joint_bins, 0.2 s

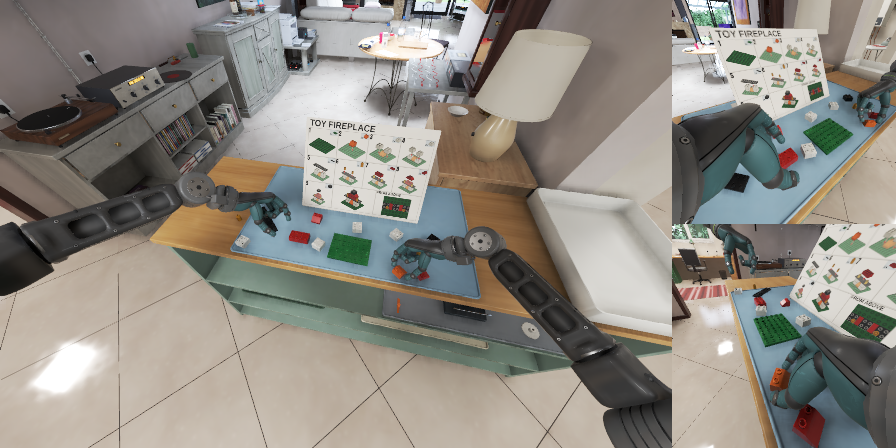R joints 60 39 -66 77 106 -61 -16, 572 -107 26, -39 34 -86, 66 75 0, 23, tips 15 20 125, 15 74 125, 6 44 74, -10 40 66. L joints 101 64 -113 91 132 -39 -4, 588 254 121, -19 -52 -83, -94 34 0, 32, tips 15 -14 124, 15 -79 125, 6 -44 74, -10 -40 66. Torso joints 339. Base. Camera 234 16 618, 61 13 -78, 21 -98 0

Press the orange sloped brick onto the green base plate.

128 128 127 129 126 128 129 42 128 129 128 128 128 128 128 128 128 128 128 128 124 123 130 121 130 128 125 87 128 128 128 128 128 128 128 128 128 128 128 128 128 128 128 128
